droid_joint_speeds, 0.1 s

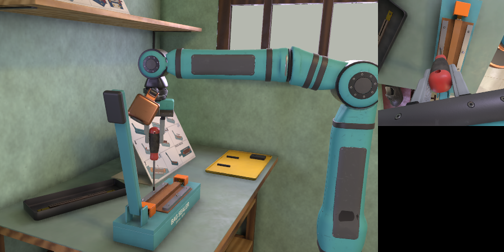R joints -29 -5 97 0 88 -102, 536 259 1042, 0 0 -100, -76 -64 0, 31. Camera -184 1004 1305, 61 -77 -21, -78 -63 3

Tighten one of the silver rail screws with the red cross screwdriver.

[0.00, 0.01, 0.00, 0.00, 0.00, 2.04, 0.80]
